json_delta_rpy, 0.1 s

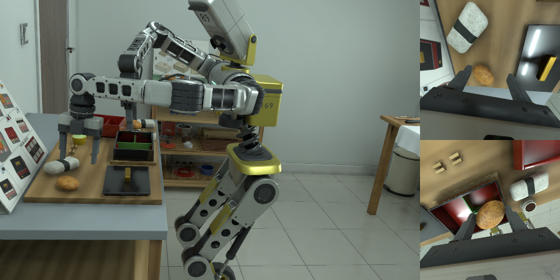R 399 16 115, -9 -2 -100, -20 -98 4, 65. L 552 298 92, 7 7 -99, -97 24 -5, 78. Base. Camera 439 1413 537, -22 -92 -32, -98 20 10

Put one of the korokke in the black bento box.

{"right": {"position": {"x": -6.8, "y": 20.0, "z": -2.3}, "rotation": {"roll": 0.1, "pitch": 0.3, "yaw": -5.6}, "grip": 0.54}, "left": {"position": {"x": 6.0, "y": 10.0, "z": -0.3}, "rotation": {"roll": 0.1, "pitch": 0.0, "yaw": -0.2}}}
